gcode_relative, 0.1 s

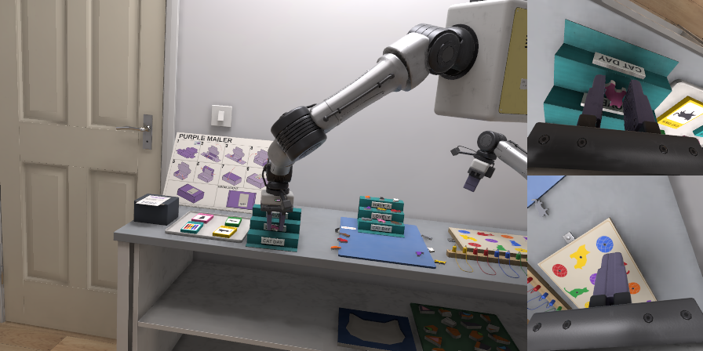R 307 -327 936, 23 15 -96, 53 -85 -1, 0. L 394 413 826, 3 -2 -100, 42 91 -1, 25. Base. Camera -807 1117 1250, 86 -47 -19, -46 -88 7

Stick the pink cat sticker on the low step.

T1 G91 G1 X0.0 Y0.0 Z0.0 A0.0 B0.0 C0.0 S0.9
T2 G91 G1 X0.4 Y0.2 Z-0.1 A0.0 B0.0 C0.0 S24.3
